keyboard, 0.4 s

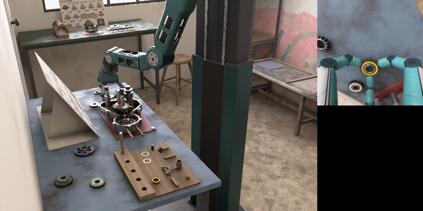R -256 642 1441, 0 100 0, 66 0 -75, 42, tips 0 -30 137, 25 14 135, -25 14 135. Base. Camera 1451, -1 43 90, 100 3 0

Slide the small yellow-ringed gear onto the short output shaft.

> d5 r82 s10 e1 x15 thumb 0 1 0 index 1 0 1 middle -1 0 1
